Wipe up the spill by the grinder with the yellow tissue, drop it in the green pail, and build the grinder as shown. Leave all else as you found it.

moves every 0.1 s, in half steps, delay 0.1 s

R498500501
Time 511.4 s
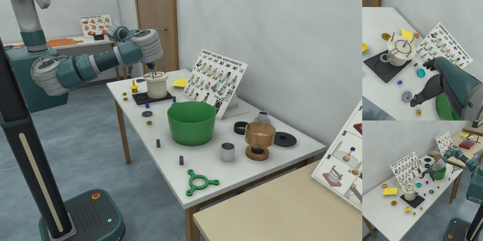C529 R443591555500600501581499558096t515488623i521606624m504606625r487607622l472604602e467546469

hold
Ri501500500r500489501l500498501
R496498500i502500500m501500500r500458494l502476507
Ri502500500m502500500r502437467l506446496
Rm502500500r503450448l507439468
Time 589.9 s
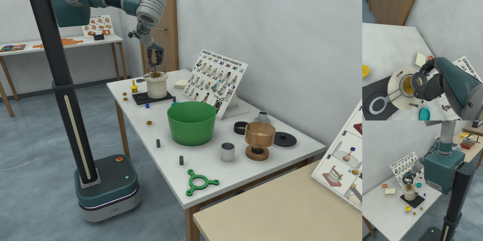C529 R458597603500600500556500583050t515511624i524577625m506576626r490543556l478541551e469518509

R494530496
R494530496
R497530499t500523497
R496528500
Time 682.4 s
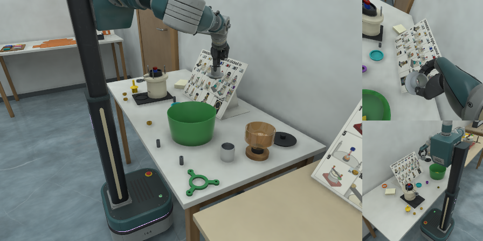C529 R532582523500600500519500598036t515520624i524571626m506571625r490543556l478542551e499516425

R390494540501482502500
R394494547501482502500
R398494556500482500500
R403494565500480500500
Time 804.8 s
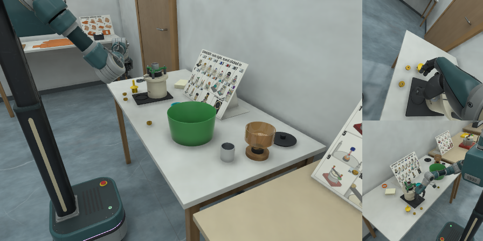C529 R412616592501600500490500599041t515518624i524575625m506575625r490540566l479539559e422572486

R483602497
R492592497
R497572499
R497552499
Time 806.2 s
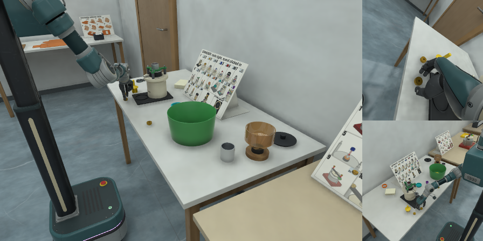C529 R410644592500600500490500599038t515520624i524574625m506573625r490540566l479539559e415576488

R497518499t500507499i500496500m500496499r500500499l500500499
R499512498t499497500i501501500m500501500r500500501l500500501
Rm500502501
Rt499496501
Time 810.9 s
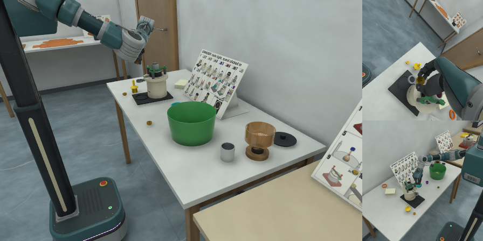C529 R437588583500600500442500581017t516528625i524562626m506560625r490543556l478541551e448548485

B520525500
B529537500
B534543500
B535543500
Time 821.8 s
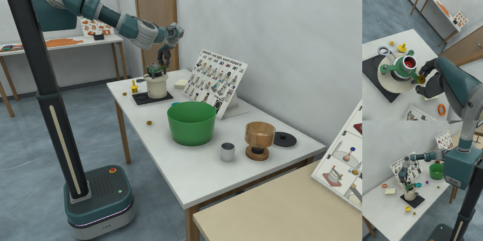C529 R472600606500600500425500566026t515526624i523567625m506568625r490540566l479539559e458542522

Rt500503499i500500499m500500499
R498500496497506499500t501509496i499498498m499500498r500501498l500501498
R498502496497538499500t501517494i499495498m500497497r500500497l501500497e505508462
R495500498499566498500i499493498m500494497l501501497
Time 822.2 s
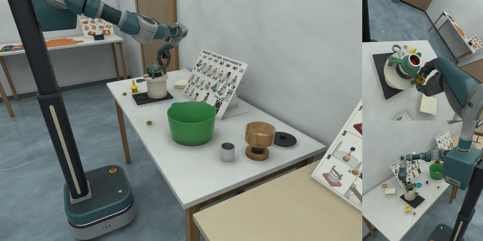C529 R472601606500600500417500555019t515531623i524566625m506565624r490541565l479539558e458541523

R493500499499590498500t502515496i499491498m500492498r500500497l501501498
R494500501499600498500t504517495i498490498m499491497r500500497l500500498
R494500501499598498500l500500498e489524429
R495500503501594497500t504517494r500500497l500500498
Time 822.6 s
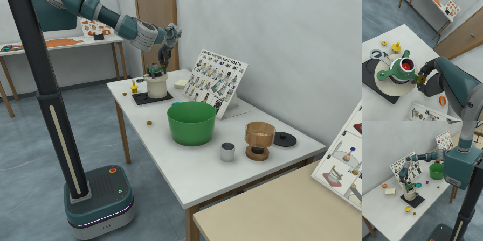C529 R472600606500600499458501591017t513532624i524565625m506565625r490540561l479540555e458545509

R496500502501592497500i499491497l500501498
R496500502501592497500
R496500504499596498500r500501498l500501498
R496500504499602498500
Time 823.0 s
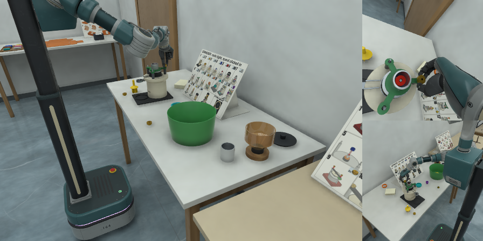C529 R472600606500600500531500595017t514532624i524564625m505564624r490540559l479541553e453552501

R496500504498608496500
R498498505498610496500r499501499l500501499
R498498505500610496500
R498498505498610496500
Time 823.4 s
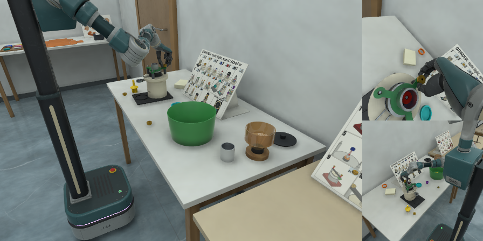C529 R472600606499600500588501547017t514531624i524564625m505563624r490542557l478542551e443563514

R498498505498602496500r500501499
R500498504498586496500
R499498503498558496500
hold
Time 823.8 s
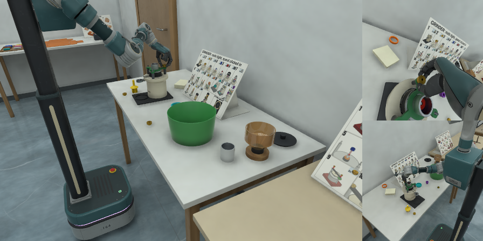C529 R472600607500600501598501482017t513531624i524563625m505564624r490542556l478542551e435565530

hold
Rt505518495
R499496503t502509498i499496499m500497499
Rt499500500i500501500m500501500
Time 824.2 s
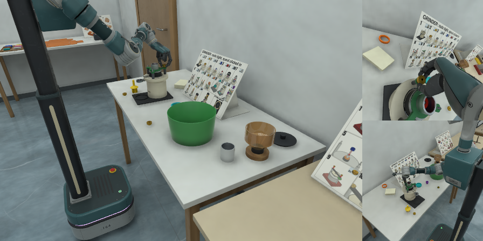C529 R472601607500600500597500476017t513531624i524563625m505564624r490543556l478542551e434565531

R499498503500494500500t500499500
R498498501500486500500t500499500i500502500m500502500
R497500499500466500500t501499500i500502500m500502500e519496468
R496500500500442500500t501498500i500503500m500503500
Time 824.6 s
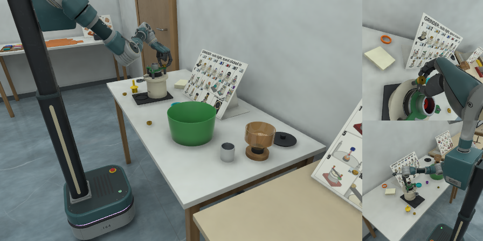C529 R472600607500600500598500481021t512528624i524565625m505565625r490543556l478542551e435565529

R497500499498418501500
R499498498499402503500i500501500m500501500
R498498496501394502500t501498500i500501500r500500503l500499503e550468412
R496498497502394504500t501498500i500501500m501501500r500499504
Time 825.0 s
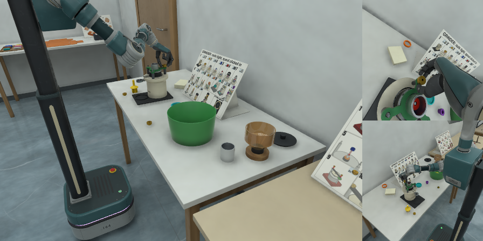C529 R472600607500600499590500544026t513527624i524567625m505568625r490543556l478542551e444561511

R497500499502394504500t501498500i500502500r500497505l501498506
R498498501502394504500r500498506l500499504
R500498500504400503500t501499500l500500503
R500496500504408503500i500500501m500501501r500501503l500500502
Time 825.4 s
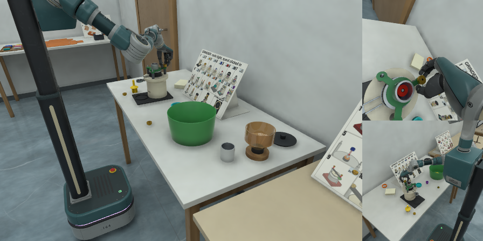C529 R472600606500600499534501594029t514525624i524569625m506569625r490540563l478540557e454551502

R500498500502410504500r500500502e535450516
R500498500502410504500r500500502
R501498502501410502500l500500501
R499498503501402502500
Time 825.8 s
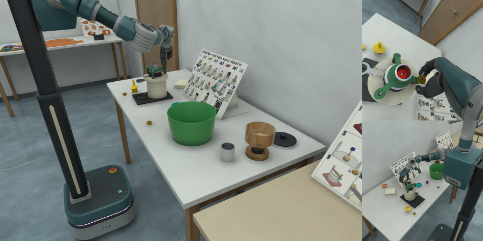C529 R472600606501600499478501598030t515524624i524569626m506570626r490540565l478540558e458544505

R497496504502400504500t500503501i500495500m500495500l501499501
R497496504502412504500t500509501i500494500m500490500l501499501
R498498501501432502500t500511500i500494500m500492500
Rt500506499i500498499m500494499
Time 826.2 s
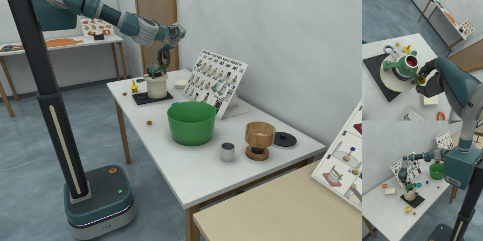C529 R472601607500600500418500558021t515529625i524565626m506564626r490540566l479539559e458540525

R496500497499500498500t500506498i499495499m500497498
R496500497499532498500t501514495i499491497m500493496r500500497l500500498
R496500497499558498500t502522492i498488496m500489495e508514440
R496500497499584498500t503522492r500500497l501500497
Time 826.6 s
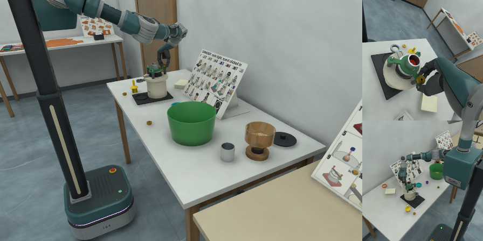C529 R472601607500600500422500562018t514531624i524564626m506564625r490540565l479539558e459541519

R496500500499598498500r500500497l501501497
R496498500500596500500i498489497m499488495r500500497
R496498500500592500500r500500497l500500498e492518444
R496500500499590498500r500500497l500500498
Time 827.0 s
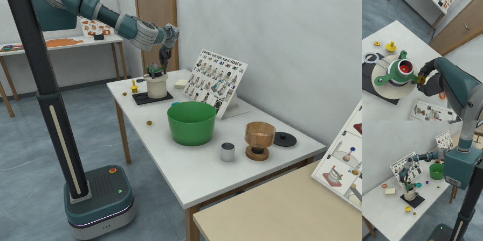C529 R472600606500600499476501597017t514532624i524564625m506564625r490540561l479540555e458545504

R496500500501588497500
R495500503501590497500t504520493i498488496r500501497l500501498
R495500503499598498500
R496498504498606496500
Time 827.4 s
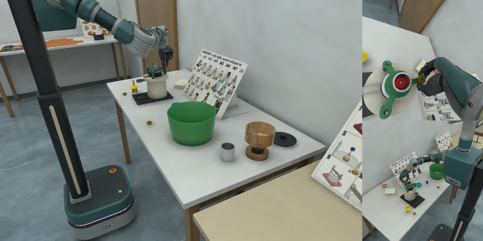C529 R472600606500600500539500592017t515531624i524564625m506563625r490540558l479540553e454552502

R496498504500610496500r500501499l500501499
R497498504500610496500
R497498504500610496500
R498498505500608496500t503521493m500490496r499501499
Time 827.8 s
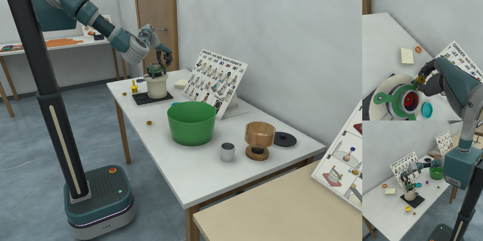C529 R472600606499600500592501538017t515531624i523563625m506563625r490541557l478541552e444562516

R498498505498594496500
R497496504499574498500
R497496504499542498500
hold
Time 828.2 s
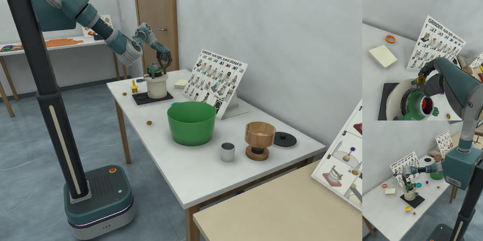C529 R472601607499600500598501478017t514531624i523563625m507563625r490542556l478542551e436564530

hold
Rt503516496i499493498m499492497
R499496503502498499500t501505499i500498499m500498499e506494499
R499496503502494499500t500499500i500501500m500501500e508494494
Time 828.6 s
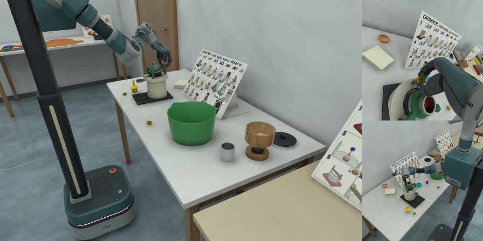C529 R472601607500600499597500476018t514530624i523563625m506563625r490542556l478542551e436564530

R497498504502486499500t500499500i500501500m501501500e510496488
R496498502500466500500t500499500i500502500m500502500
R498498501500442500500t501498500i500503500m500502500
R497500499501418502500t501495499i500505500m500505499r500499502l500499501
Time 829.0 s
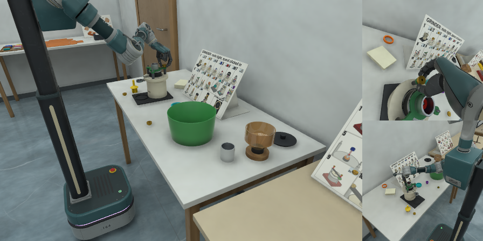C529 R472600607500600500600500494023t514528625i524565625m507566626r490542556l478542551e440563524

R498500496501402502500r500500504e545478412
R498500496501396502500m500503500r500499503l501498505
R498500496501394502500t500499500r500499506l500500504
R496500497502394504500l500499503
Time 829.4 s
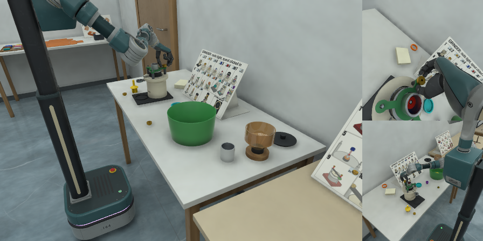C529 R472600607500600499580500560031t515524624i524570625m507570625r490541560l478540555e449557507

R497498499502394504500r500499504l500500502e548440458
R500498500502402504500r500500502
R502498499501410502500r500500502l501500502
R500498500502414504500e528458515
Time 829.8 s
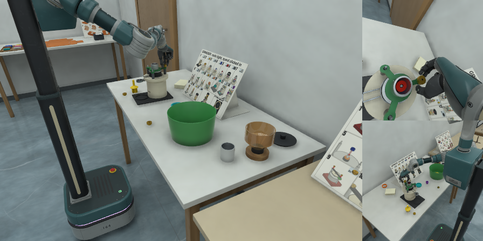C529 R472600606500600499519501598031t515524624i524570625m506570626r490540565l478540557e457546502

R500498500502416504500
R500498500502414504500l500500501
R498498501501406502500
R498498501501400502500t500502501i500498500m500497500
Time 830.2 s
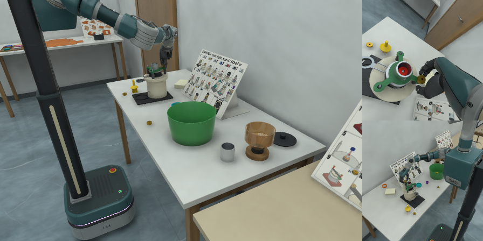C529 R472600606500600499458501591031t515524624i524570625m506570626r490540566l478539559e460541511

R496500502501408502500t500507501i500492500m500491500
R498498501501426502500t500511500i500489500m500489500
R497498499501460502500t501506499i500497500m500496499
R499498498500492500500t501511496i499496498m500496497r500500497l501500498
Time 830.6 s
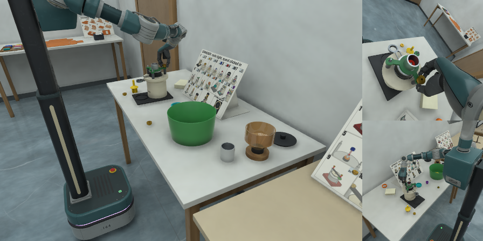C529 R472601607500600500416500555020t515529625i524564626m506564626r490540566l478539559e459539524

R498500496499526498500t502519493i498492496m499493495e507502474
R496500497497554499500t502519493i498490496m499491495r500500497l501500497
R496498500499580498500t502519494i498489497m499489496r500500497
R496498500499596498500t503518494l501500498
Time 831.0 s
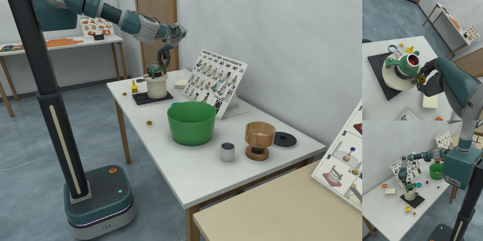C529 R472601606500600499429500571017t514532623i523564625m506564625r490540563l479540556e460541516

R496498500501596497500r500500497l500500498
R496498502501588497500i499489497l500500498
R496498502499586498500r500501497l500500498
R496500502499586498500e485524474
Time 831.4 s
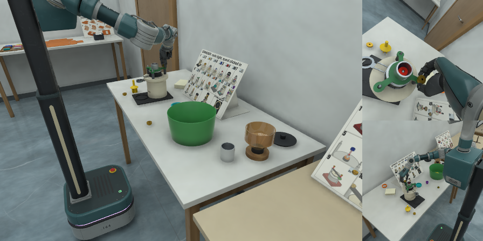C529 R472601606500600499488501599017t514531624i524564625m506564625r490540560l479540554e460542503

R496500502501584497500r500501498l500501498
R496498502501588497500
R497498504499598498500
R497498504498604496500r500501499l500501499
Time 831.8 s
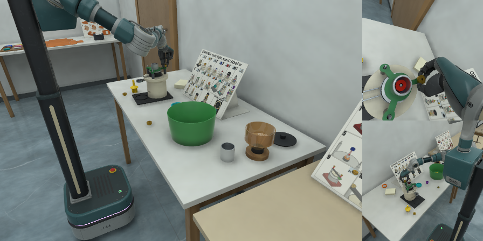C529 R472600606500600500541500591017t514531624i524564625m506563625r490541558l478540552e456549501

R497498504498608496500
R497498504498608496500
R497498504498608496500r499501499e456528594
R497498504498600496500
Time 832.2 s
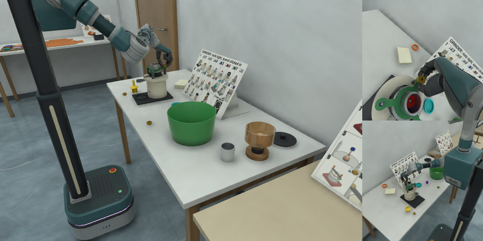C529 R472601607499600500596501528017t514531624i524563625m506563625r490542557l478541551e444561518

R499496503498586496500
R499496503499556498500
R499498503497526499500
hold
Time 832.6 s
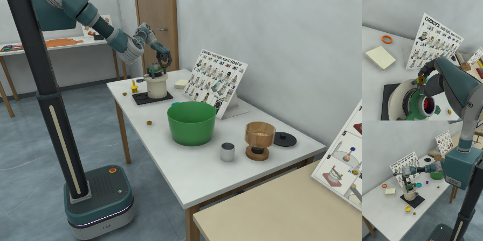C529 R472601607500600501597500476017t513530624i524562625m505563625r489542556l478541551e438562530

hold
R498496501500498500500t503514496i499494498m500494498
R498496501500496500500t501504499i500498499m500498499
R498496501500492500500t500499500i500501500m500501500
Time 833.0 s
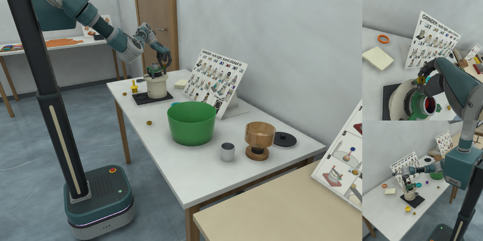C529 R472601607500600500597500475018t513530624i524563625m506563625r489542556l478541551e438562530

R498498501500486500500t500499500i500501500m500501500
R496498502500464500500t500499500i500502500m500502500
R496500500498440501500t500499500i500503500m500503500e531490446
R497500499499418503500t501496500i500505500m500505500r500499502l500500501
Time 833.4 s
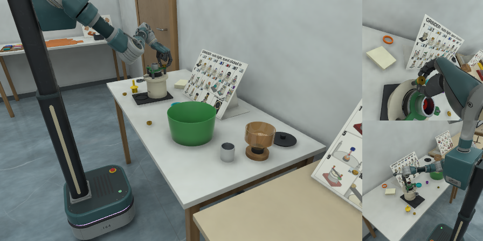C529 R472600607501600500600499494022t513527624i524564625m505566626r489542556l478541551e442561523

R499500498499404503500r500499504
R496500497501396502500t502497500m501503500l501498505e546466414
R496500497502392504500i499501500m501501500r500499506l501499503
R497498499502392504500l501498505
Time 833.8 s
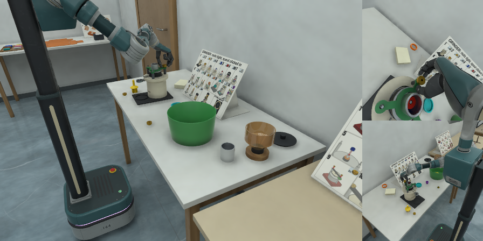C529 R472600607501600499580500560030t514524624i524569625m506570625r490541560l478540554e451555506

R497498499502394504500i500501500r500499505l500499504
R497500499502404504500r500500502l500499504
R500498500502414504500r500500502
R500496500504418503500e530454514
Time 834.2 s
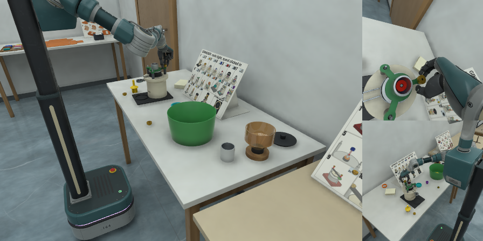C529 R472601606501600499520501598031t515524624i524570625m506570625r490540565l478539559e458544501

R501496502504418503500
R501498502501418502500
R498498501499410503500
R498498501501404502500t500501500m500498500
